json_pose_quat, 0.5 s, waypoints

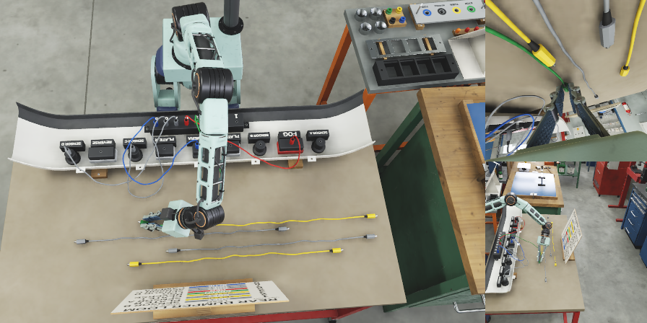R 588 -165 14, -19 -68 -71, 96 -27 0, 14. Base. Camera 1012 35 1397, -41 7 -91, 7 100 5
{"arm": {"position": [0.588, -0.165, 0.014], "rotation": [0.234, 0.735, 0.559, -0.304], "gripper": 0.014}, "base": [0.000, 0.000, 0.000]}

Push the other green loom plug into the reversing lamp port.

{"arm": {"position": [0.583, -0.156, 0.159], "rotation": [0.177, 0.768, 0.567, -0.239], "gripper": 0.000}}
